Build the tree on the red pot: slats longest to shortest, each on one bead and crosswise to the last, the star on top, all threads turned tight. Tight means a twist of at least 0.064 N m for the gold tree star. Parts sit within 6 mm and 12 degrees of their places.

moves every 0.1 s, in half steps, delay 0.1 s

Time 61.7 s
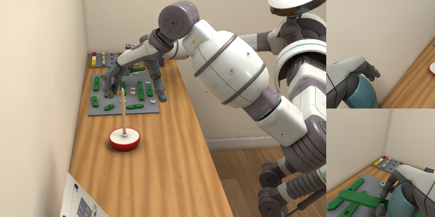C529 R453701708461592495467491594010t524535633i526576636m509556579e579679746 L485619488500600500597500475119t521514652i530370654m506370654e594634448

R509448402497474497500t500506497i501493496e475484483
R509448402497474499500i501492496m500500499e475484481
R508448404497474499500t501508497i502490496e473482477
R508448404497474497500e470482474
R507448403497474497500e470480472
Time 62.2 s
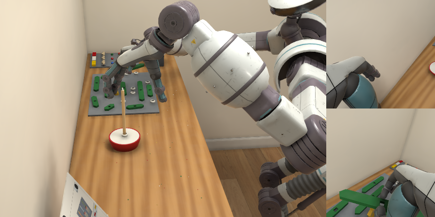C529 R455687681465592485446493584010t524535634i527576636m509556578e572675741 L486619488500600500597500475119t521514652i530370654m506370654e594633448

R509450402497474499500e469480470
R507446403497474499500t500506498i500493497e468480469
R509450402497474497500t500507497e464478463
R509450402497474499500t500504498i500495497e466476461
R508452400497474499500t500505498i501494497e468478460
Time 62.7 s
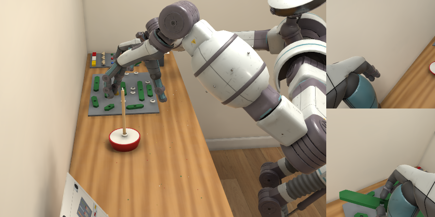C529 R458674654471593476427495568010t524535634i526576636m509556578e563669732 L486619488500600500597500475119t521514652i530370654m506370654e594633448

R506454401497474499500t500504498i501495497m500500501e466476455
R508458400499474496500e464476449
R508458398499474498500m500500502e466478448
R507462396497474499500e467478446
R509466396497474499500e471482444
